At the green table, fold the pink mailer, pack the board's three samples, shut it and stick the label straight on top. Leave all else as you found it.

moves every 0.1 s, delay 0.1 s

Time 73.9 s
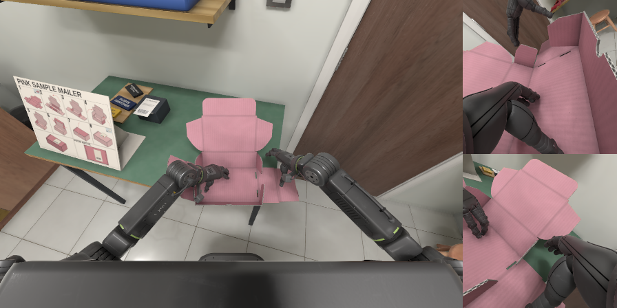C556 R543642328475597498472494596081t512477596i518602596m503602598r489603595l476599577e604608246 L490660322503600503418504443081t513511603i518412605m503409605r489410602l476412586e425620250 E500556

R504484506 Lm501515502
Lt500491502
hold
hold
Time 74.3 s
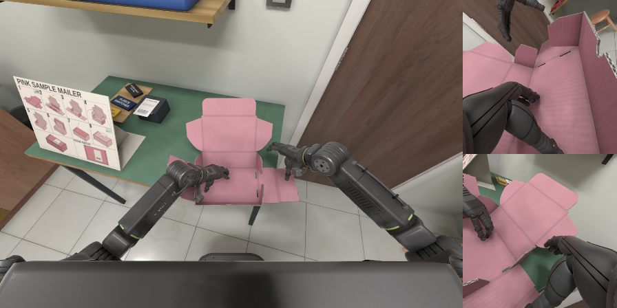C556 R544637329475597497460493592081t512477596i518602596m503602598r489603595l476599577e609602250 L490660322503600503418504443081t513511603i518412605m503409605r489410602l476412586e424620250 E500556

Lm501515502
hold
Lt500490503
Lm501516502
R498501499 Lt500489503
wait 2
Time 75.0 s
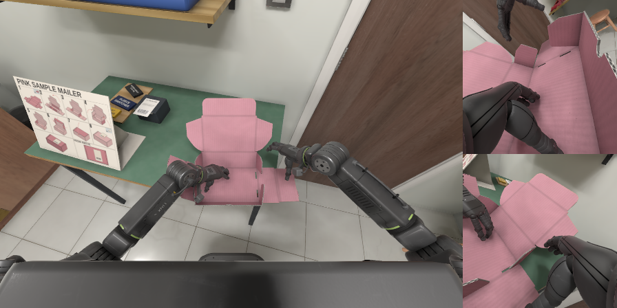C556 R544637329475597497460493592081t512477596i518602596m503602598r489603595l476599577e609602250 L490660322503600503418504443081t513511603i518412605m503410605r489410602l476412586e424620250 E500556

hold
R499500500501499500500r500499501 Lt501489503
R496499501504494497500t500505503i500494504m500494504r500493504l500495505
R492498503508488495500t500512507i500489507m500489507r500488507l500490508
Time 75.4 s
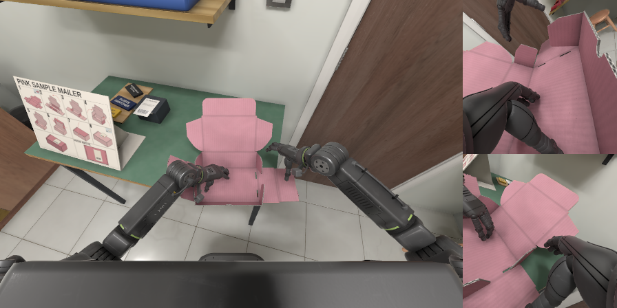C556 R544637329475597497460493591081t512477596i518602596m503602598r489602595l476599577e609602250 L490660322502600503418503443081t513511603i518412605m503409605r489410602l476412586e425620250 E500556

R489497504510483492500i500488507m500488507r500487506l500489508 Lm501517503
R487496504512481492500i500487505m500488504r500488504l501490506
R488496504512480491500t500505502i500487503m500488501r500489501l501491505
R488497503513480491500t500507502m500489500r500489501 Lm501517502
